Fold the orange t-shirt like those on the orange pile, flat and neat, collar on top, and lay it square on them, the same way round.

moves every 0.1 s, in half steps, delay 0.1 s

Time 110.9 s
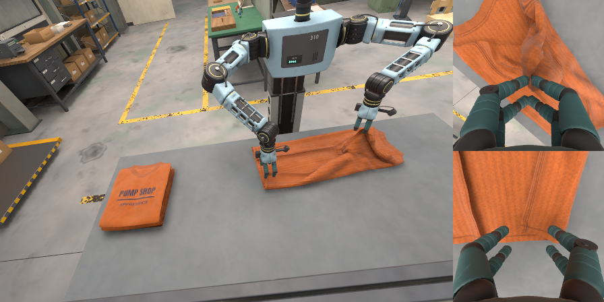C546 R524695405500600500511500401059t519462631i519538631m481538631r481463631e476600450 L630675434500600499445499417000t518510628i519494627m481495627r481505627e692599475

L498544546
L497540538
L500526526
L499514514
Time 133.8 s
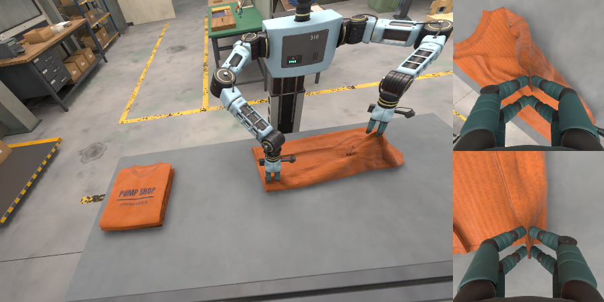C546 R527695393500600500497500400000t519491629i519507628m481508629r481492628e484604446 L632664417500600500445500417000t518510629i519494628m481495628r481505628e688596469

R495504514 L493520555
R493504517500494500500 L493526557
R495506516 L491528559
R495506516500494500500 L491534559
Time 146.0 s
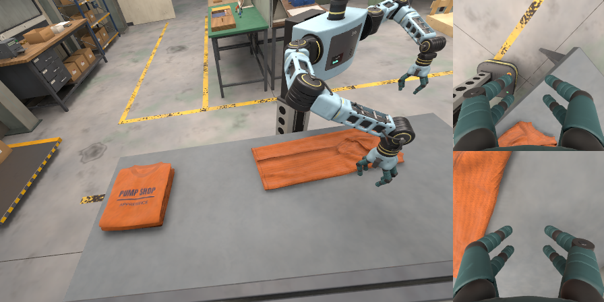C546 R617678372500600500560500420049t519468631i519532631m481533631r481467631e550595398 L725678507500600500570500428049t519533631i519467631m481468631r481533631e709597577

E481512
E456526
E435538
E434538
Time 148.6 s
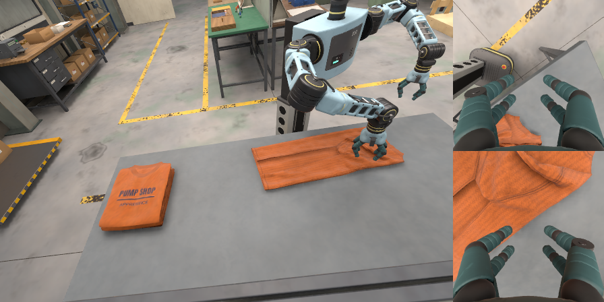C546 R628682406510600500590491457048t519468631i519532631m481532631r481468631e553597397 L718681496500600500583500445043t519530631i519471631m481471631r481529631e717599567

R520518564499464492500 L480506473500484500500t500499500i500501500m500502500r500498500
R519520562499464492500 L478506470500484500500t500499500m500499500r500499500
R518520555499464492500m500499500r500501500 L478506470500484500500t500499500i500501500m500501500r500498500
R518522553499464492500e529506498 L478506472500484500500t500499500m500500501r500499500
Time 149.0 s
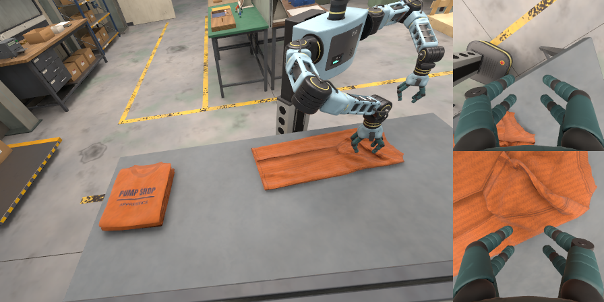C546 R632685416514599501596487476047t519468631i519532631m481532631r481468631e557599397 L715682491500600500588500453041t519529631i519471631m481472631r481528631e720599561

R517524547497464491500e532512501 L480506473500484500500t500499500i500501500m500501500r500498500
R517524543497464491500e530510501 L480506473500484500500t500499500r500501500
R516524539497466493500t500501500i500499500r500501500 L480504473500484500500m500502500r500499500
R515526535499466494500 L480504473500484500500t500499500i500501500m500501500r500501500
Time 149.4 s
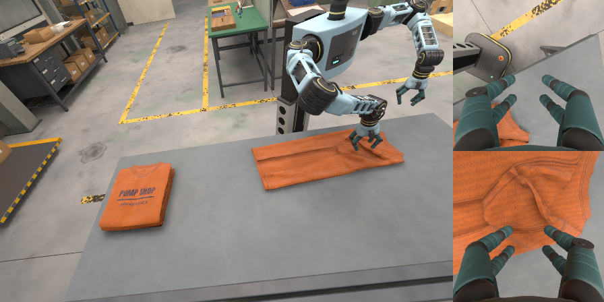C546 R634688423517598503598483494047t519468631i519532631m481531631r481468631e561600397 L713683487500600500592500460040t519528631i519472631m481472631r481527631e722600557

R513528532499468494500 L482504475498484500500r500499500
R512528526499468492500 L482504475498486500500t500499500i500501500
R510526524499470492500i500499500m500499500 L481504477500486500500m500501500
R509524520499470494500 L481504477500488500500t500499500i500501500
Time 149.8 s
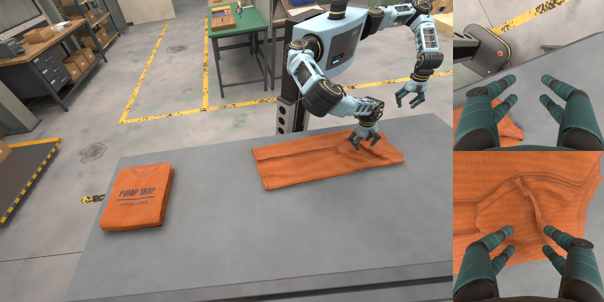C546 R638693429520598506597479515046t519469631i519531631m481531631r481469631e565603397 L710684482500600500595500469038t519527631i519473631m481473631r481527631e724601551

R508524515499472494500 L483504479500488500500r500499500
R508524511499474494500 L485504479500488500500t500495499i500506499m500506499r500493499
R506524511499478494500r500501500 L487504482500488500500t500499500i500501500m500501500r500499500
R505522509499480496500 L488504484500490500500t500499500i500501500
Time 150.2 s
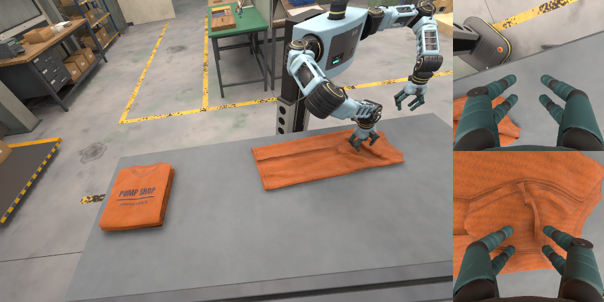C546 R639697431523597509592476530045t519469631i519531631m481531631r481469631e567606398 L707685478500600500597500476033t519524631i519475631m481476631r481524631e725602547

R505518507499482496500 L488502486500492500500
R509512507 Lr500501500
R513506508
R517502509
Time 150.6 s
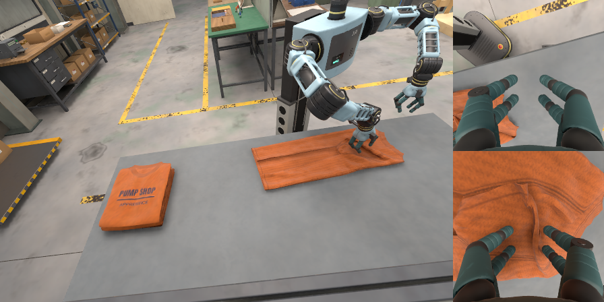C546 R641700433524597510589474538045t519469631i519531631m481531631r481470631e569607398 L706685476500600500598500480033t519525631i519475631m481475631r481525631e725602544

R520502511
R524502512
R526502512
R530502515e535502508
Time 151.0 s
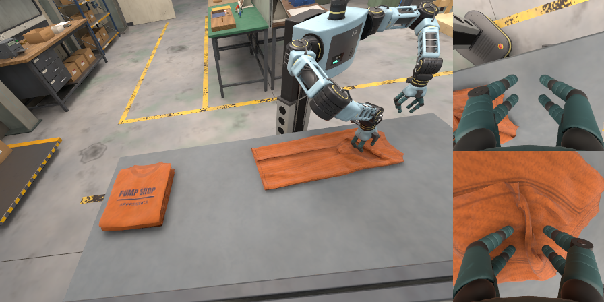C546 R644701434524597510589474538045t519469631i519531631m481531631r481470631e573608399 L706685476500600500598500480033t519525631i519475631m481475631r481525631e725602544

R532502515
R532502515
R532500515
R532500515
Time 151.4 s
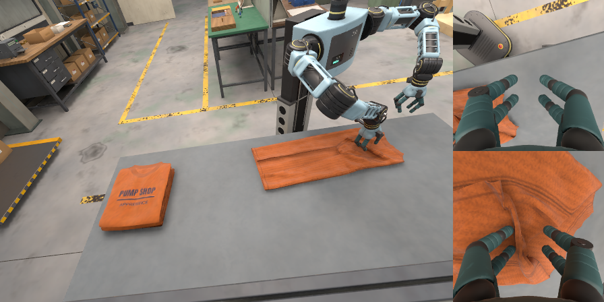C546 R649701436523597511589474538045t519469631i519531631m481531631r481470631e578609400 L706685476500600500598500480033t519525631i519475631m481475631r481525631e725602544

R532500515
R532502517
R530502515
R528502515
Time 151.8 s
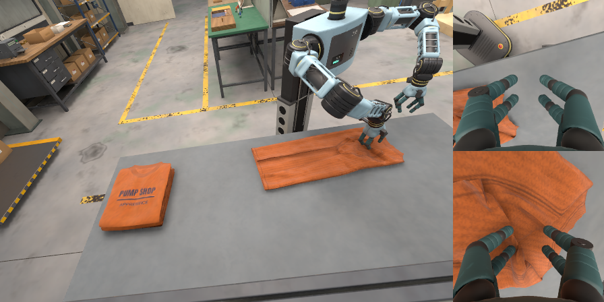C546 R655702439523597511589474538045t519469631i519531631m481531631r481470631e584611403 L706685476500600500598500480033t519525631i519475631m481475631r481525631e725602544

R526502512
R523502510
R519500509t500502500i500498500m500498500r500502500
R514490504500502502500t500501500i500499500m500499500r500501500
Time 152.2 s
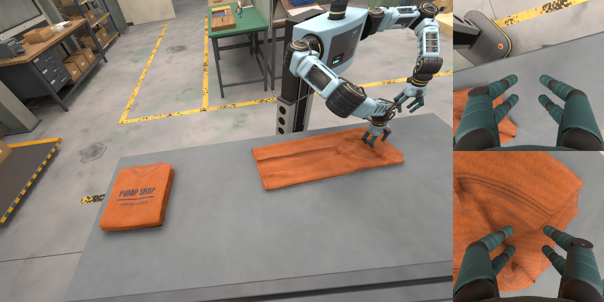C546 R660702441523597511589474538045t519469631i519531631m481531631r481470631e588612405 L706685476500600500598500480033t519525631i519475631m481475631r481525631e725602544

R510480500497504504500t500502500i500499500m500499500r500502500
R509472491497508508500i500499500m500499500r500501500
R510468485496510510500r500502500
R511466480496514510500r500501500
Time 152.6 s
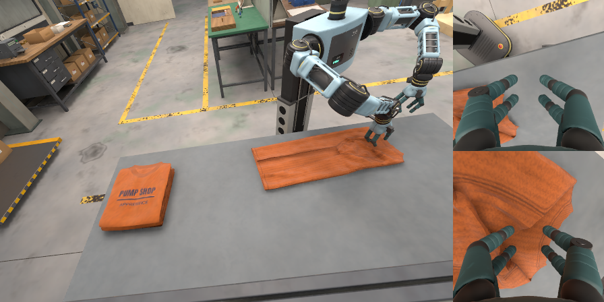C546 R662699440521597509590477536042t519471632i519529631m481529631r481471631e590610405 L706685476500600500598500480033t519525631i519475631m481475631r481525631e725602544

R514464474496514512500t500502500i500499500m500499500r500502500
R515466468496514512500t500501500i500498500m500498500r500501500e519476505
R516468460498516514500t500502500i500499500r500502500 Le501496494
R518472452498516514500t500501500i500498500r500501500
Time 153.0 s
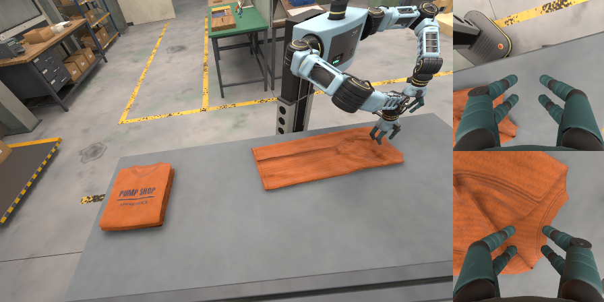C546 R665694436515599506594484529040t519472632i519528631m481528631r481473631e593607406 L706685476500600500598500480033t519525631i519475631m481475631r481525631e725602544

R520476449496516514500t500502500m500498500r500502500
R519480442496516514500t500501500r500501500
R520484438496516512500t500502500i500499500r500502500
R518488438496514512500t500500499i500499500r500500499
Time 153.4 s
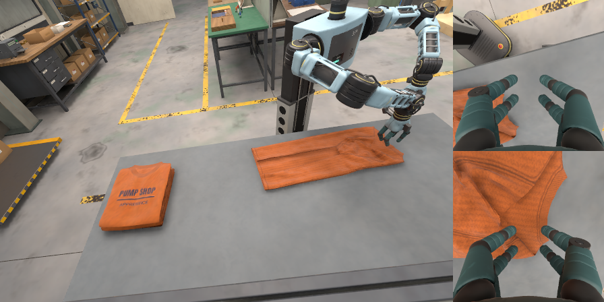C546 R668690427508600503597492521037t519474632i519527631m481527631r481474631e596605408 L706685476500600500598500480033t519525631i519475631m481475631r481525631e725602544

R518492438496512510500t500501500i500498500m500499500r500501500
R515496444496510510500
R512500449497510508500
R507500467
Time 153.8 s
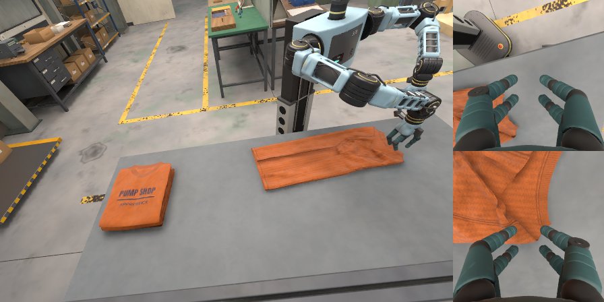C546 R671689417502600501599498514034t519475631i519525631m481526631r481475631e599606410 L706685476500600500598500480033t519525631i519475631m481475631r481525631e725602544

R503500482498504502500
R499498494
hold
hold
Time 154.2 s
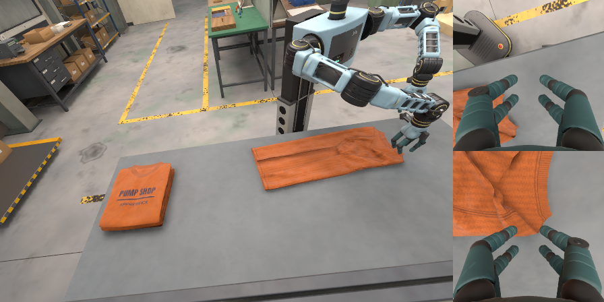C546 R672689414500600500599500512034t519475632i519525631m481526631r481475631e600607411 L706685476500600500598500480033t519525631i519475631m481475631r481525631e725602544

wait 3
R496498499 L496498499
hold
hold
R498502500498500500500 L480500499500496498500
R498504498496500499500 L462502496502494498500
R501508496494500499500 L442504495504490499500
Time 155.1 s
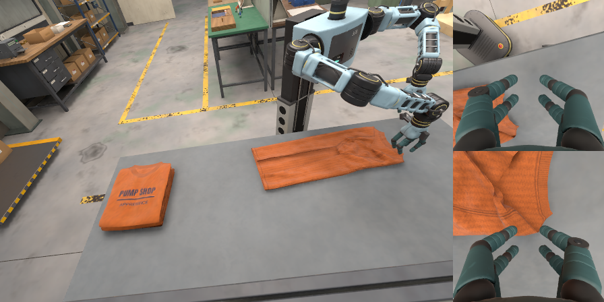C546 R672689413500600499599500512034t519475632i519525631m481526631r481475631e600607411 L704686476500600501598500482033t519525631i519475631m481475631r481525631e726602543

R501510494494500499500m500499500 L432504493506488499500
R501512494492500499500 L426506492508486499500
R501512494492500499500 L422510492508484501500
R503512492490500498500 L422514492508484501500e498518433
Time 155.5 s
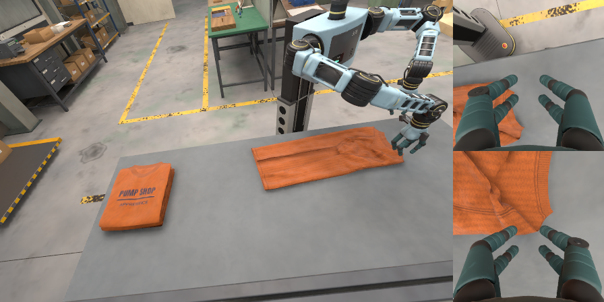C546 R673691412501600495599500512034t519475632i519525631m481525631r481475631e601608412 L693687474500600505599500489033t519525631i519475631m481475631r481525631e726605535

R503512492490500498500 L424516494510484502500e497516431
R503512492490498498500 L430518495510484500500
R503512492490498498500i500499500 L434520496510482500500t500499500i500501500m500501500r500499500
R503514494492498499500 L440524497508482499500
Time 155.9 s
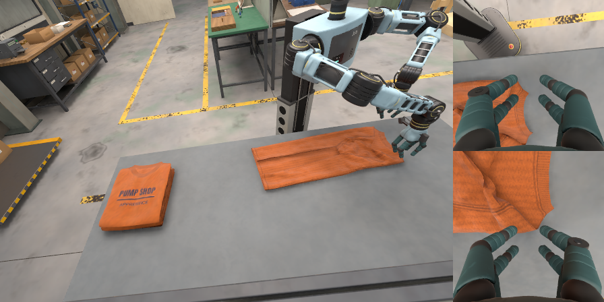C546 R674694411501600490599500512034t519475632i519525631m481525631r481475631e603608413 L681690473500599510600500498033t519525631i519476631m481475631r481525631e725608524

R503514494492500499500e514500512 L448526498508484499500
R501512494492500499500e513500510 L456526499508484501500
R501510494492500499500 L462526500508486501500
R501510494492500499500 L467524501506488501500i500499500
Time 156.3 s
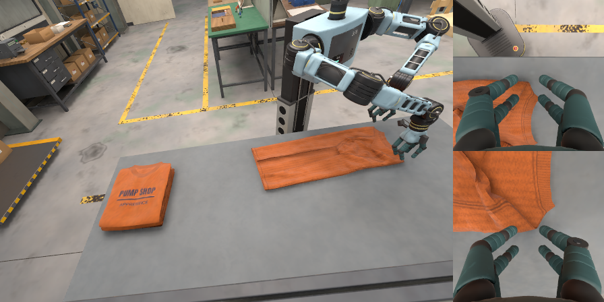C546 R675696409502599486599500513033t519475632i519524631m481525631r481475631e604608414 L674694473499599515600500508031t519524631i519476631m481476631r481524631e723612516

R501508496494500499500 L476520500504490499500
L484514501
L492506501502496500500
R498500500498500500500
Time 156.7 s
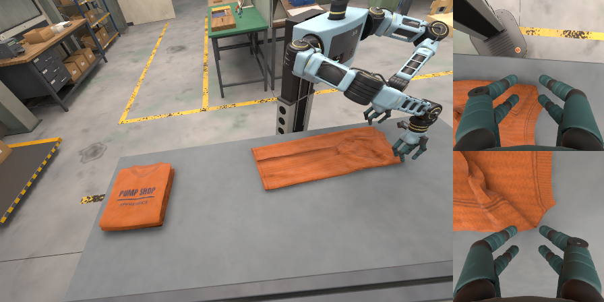C546 R675697409502599483599500513033t519475632i519524631m481525631r481475631e605609415 L671697473498599517599500512032t519524631i519475631m481476631r481524631e722614513

hold
hold
hold
R496500501 L496502499
R494504501 L494506497t500501500m500499500r500501500
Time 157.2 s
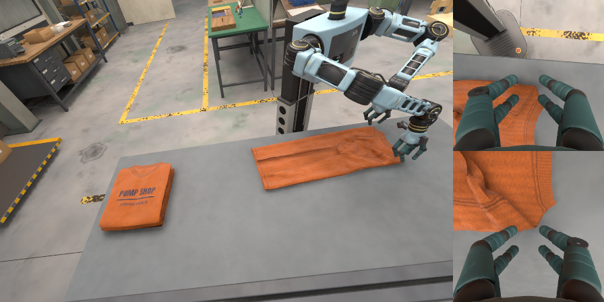C546 R675697409502598483599500513033t519475632i519524631m481525631r481475631e605609415 L671697473498598517599500513032t519524631i519475631m481476631r481524631e722614514

R492510501500500502500 L490510496500500502500
R490514498i500501500 L490514496
R492520499 L490520496
R492522499500500502500 L492524497500500502500t500501500i500499500m500499500
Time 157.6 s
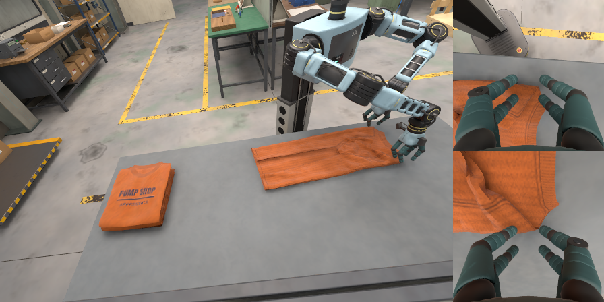C546 R674699408501598483599501513033t519475632i519525631m481525631r481475631e605610415 L670699472497598517599501513033t519525631i519475631m481475631r481525631e721615513

R494526501500500502500 L494526497
R494528501499500504500t500499500m500501500r500499500 L494528497499500504500r500501500
R496528501 L496528499
R496524501 L496524499
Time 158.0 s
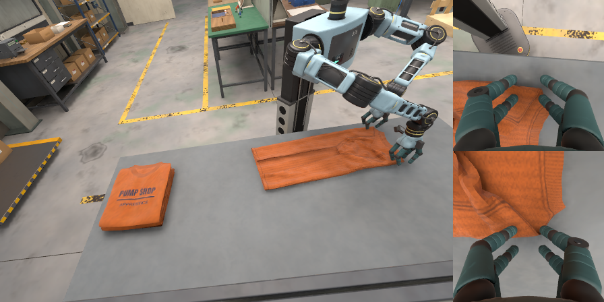C546 R674703408499598483599503513034t519475632i519525631m481525631r481475631e606613417 L669703472495598517599503513035t519525631i519475631m481475631r481525631e720617512

R496516501 L498516500
hold
hold
hold
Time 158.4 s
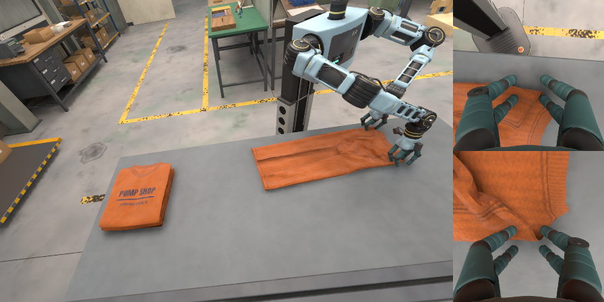C546 R673706408499598482599504512034t519475631i519525631m481526631r481474631e607615419 L669706472495598517599503513035t519525631i519475631m481475631r481526631e720619512

R496504499t500501500i500499500m500498500r500502500 L496502499t500499500m500500501r500499500
R494504499t500505499i500492498m500492498r500508498 L494502499500500500500t500495499i500507499m500507499r500493499
R492504499t500512496i500482494m500482494r500518494 L492502499t500496500i500504500m500503500r500496500
R492504499t500519493i500472489m500472488r500528488 Lt500494499i500510498m500509498r500490498
R492502499t500521491i500470485m500470485r500530485 L494502499t500498501i500502501m500502501r500497501
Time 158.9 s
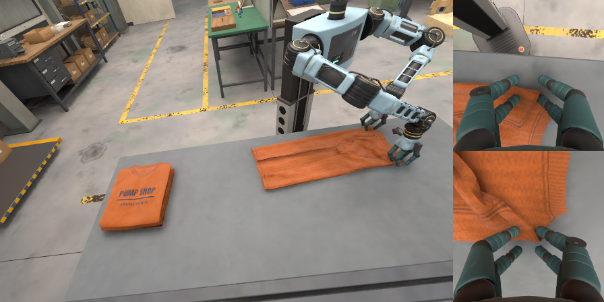C546 R673706408499598483599504513017t518482629i519515628m481515628r481485628e606615418 L668706472494598517599504512027t519522631i519479630m481479630r481522631e720619511

R492500501t500515494i500479490m500480490r500520490 L494502501t500495498i500508498m500508498r500492498
R492498501t500509498i500489496m500488495r500512495 L494502501t500498500i500500501m500501501r500499501
R492498501t500508498i500490496m500489496r500511496 L492502501t500495499i500507498m500507499r500492498
R492498499t500509498i500489496 Lt500498501i500500501m500502501r500499501
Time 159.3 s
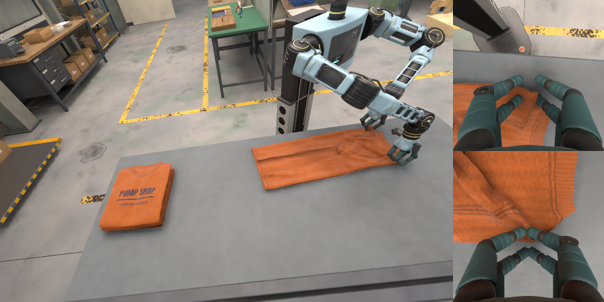C546 R672706408499598482599503513000t518490627i519506626m481506626r481494626e605615417 L667706471494598517599504513016t519517630i519484630m481483630r481516630e719619511

R492500499t500510497i500487494m500487494r500513494 L494502501t500496499i500508498m500507498r500492498
R492500499t500510496m500486493r500514493 L494502501t500499501i500500501m500501501r500499501
R492500501t500513494i500483491m500483491r500517491 L492502501t500496499i500506498m500507498r500493498
R492500501i500482490m500482490r500518490 Lt500498501i500500502m500501502r500499501
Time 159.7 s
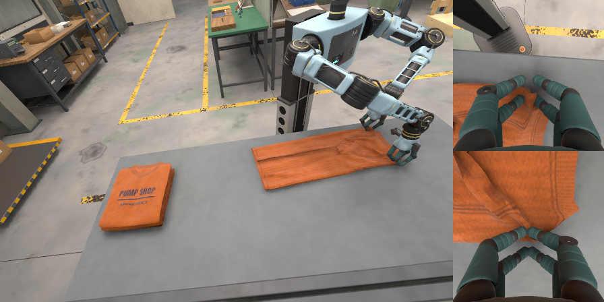C546 R671706408499598482599503512000t518491628i519506627m481505627r481495627e604614416 L666706471494598517599504513009t519514630i519488630m481487629r481513630e719620510

R490500500t500515493i500479488m500479488r500521488 L492500501t500497501i500501502m500501502r500497501
Rt500517491i500477486m500477485r500523485 L492500501t500498501i500500502m500501502
R492500499i500476486r500524485 L492502501t500496500i500504500m500502501r500496500
R492500499t500518491i500476485m500476485 L492502501t500495500i500505500m500503501r500495500
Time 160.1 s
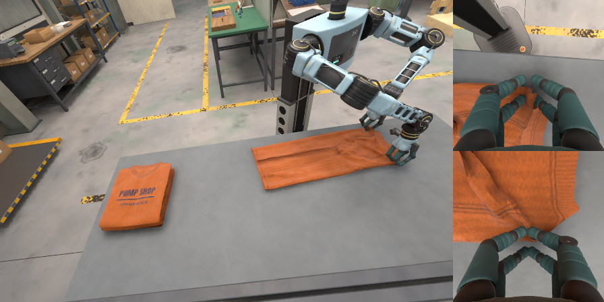C546 R670706408499598482599503513000t518491628i519506627m481505627r481495627e604614416 L665706471494598517599504513004t519510631i519490631m481490630r481512631e719620510

R492500499 L492502501t500495500i500505500m500504501r500494500
R492502499 Lt500495500i500505500r500499499
Ri500475484m500476484r500524484 Lt500495500i500505500m500505500r500499499
Rr500525484 Lt500494500i500506500m500506500
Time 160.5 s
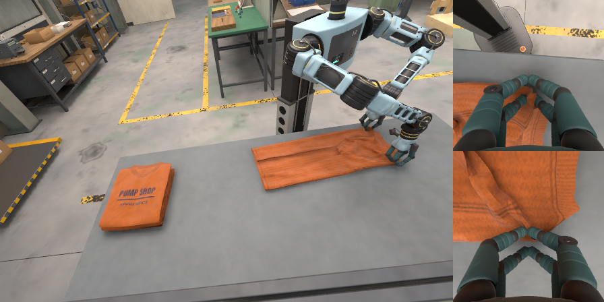C546 R669706408499598482599503513000t518491629i519506627m481505627r481495627e603614415 L665706471494598516599503513000t519506632i519493632m481493631r481513632e718620509

L498504502t500494499i500507499
Lt500492496i500512494m500509496r500487496
Rt500519490 Lt500483491i500526485m500522488r500474488
Lt500476485i500536475m500532478r500463478
Lt500474483i500538472m500534475r500462475
Rm500475484r500525483
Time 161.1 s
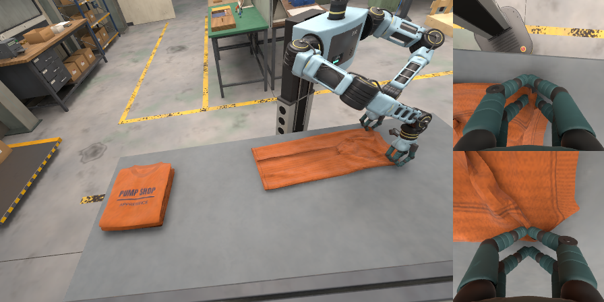C546 R669706408499598483599503512000t518491629i519506627m481505628r481495628e603614415 L664706471494598516599504513000t519503631i519494633m481495631r481511632e718620509

hold
hold
hold
Rm500475483
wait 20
R494494501 L496498501
R492486501 L494490501
R488476500 L488480500
R486470500 L484472499
R482466499e487470482 L482466499
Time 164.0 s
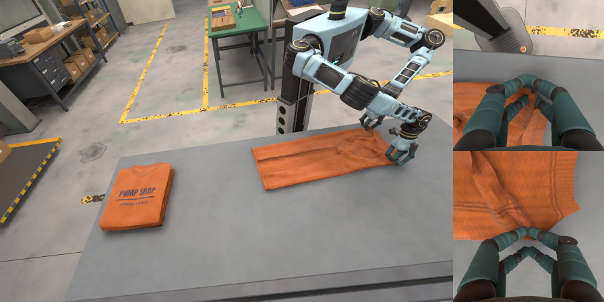C546 R668704408499598482599503513000t518491629i519506627m481505628r481495628e601611413 L663704471494598517599504513000t519503631i519494633m481495631r481511632e718620509

R480464499 L482464499
R482464499 L482464499
R482466499 L484466499e502484488
R484470499 L484470499
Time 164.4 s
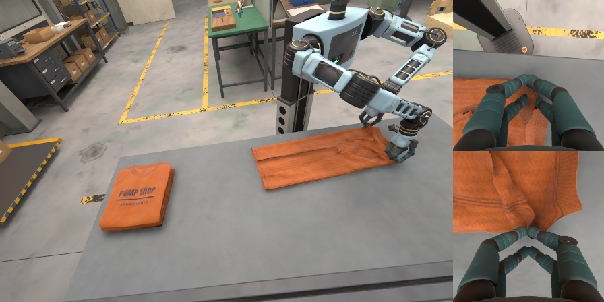C546 R665698407499598482599503513000t518491629i519506627m481505628r481495628e599606410 L661698471495598517599503513000t519503631i519494633m481495631r481511632e719618507

R486474498 L486474500
R490482500
hold
hold
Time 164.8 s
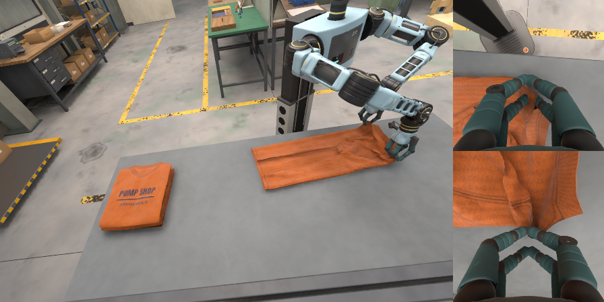C546 R664695407499598482599503512000t518491629i519506627m481505628r481495628e597604408 L659695470494598517599503513000t519503631i519494633m481495631r481511632e719616506

hold
hold
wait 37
R502504500
R506512501
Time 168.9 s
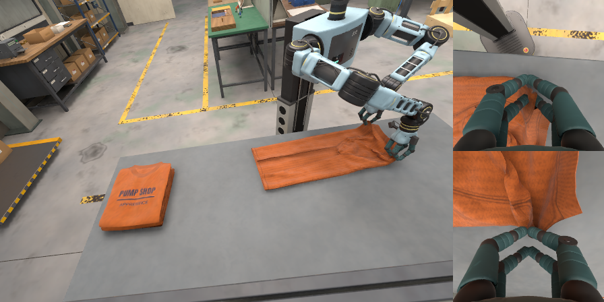C546 R664694407499598482599503512000t518491629i519506627m481505628r481495628e597604408 L659694470494598517599503513000t519503631i519494633m481495631r481511632e719616506

R510520504
R512524504
R514528504
R515530504
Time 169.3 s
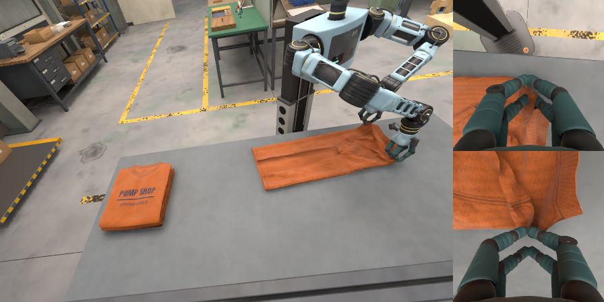C546 R666698407499598482599504513000t518491629i519506627m481505628r481495628e599607410 L659694470494598517599503513000t519503631i519494633m481495631r481511632e719616506

R514530504
R514530504
R512526502
R512522504t500518490i500475485m500476484r500524484
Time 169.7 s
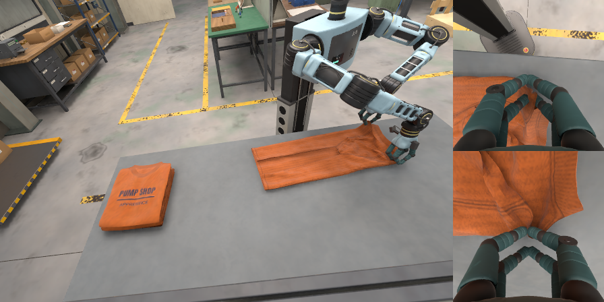C546 R668703408499598483599504513000t518491629i519506627m481505628r481495628e601611413 L659694470494598517599503513000t519503631i519494633m481495631r481511632e719616506

R508514503t500517491i500477486m500477485r500523485
R506506503t500514493i500480489m500481488r500519488
R506502501t500511495i500485493m500486492r500514492
R504500501t500509496i500488495m500488494r500512494
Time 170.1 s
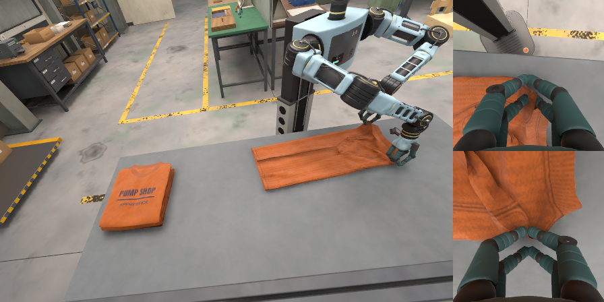C546 R670705408499598482599504513000t518491629i519506627m481505628r481495628e603613415 L659694470494598517599503513000t519503631i519494633m481495631r481511632e719616506

R504500501t500506498i500492497m500493497r500507497 L498498500
R504498503t500498500i500503501m500503501r500497501
R506498503t500493502i500510503m500510503r500490503
R506498503t500490502i500514504m500513503r500488503
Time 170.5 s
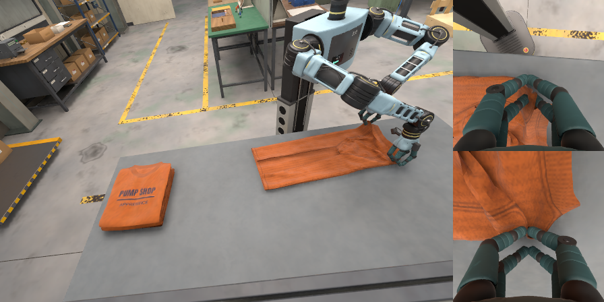C546 R671705408499598482599503512004t518488630i519508628m481508629r481491629e604614416 L659694470494598517599503513000t519503631i519494633m481495631r481511632e719616506

R506500503t500490502i500512503r500489502
R504500501t500491501i500508501m500508501r500492501
R504500501t500492500i500505500m500505500r500495500
R504498501t500491500i500507500m500505500r500495500
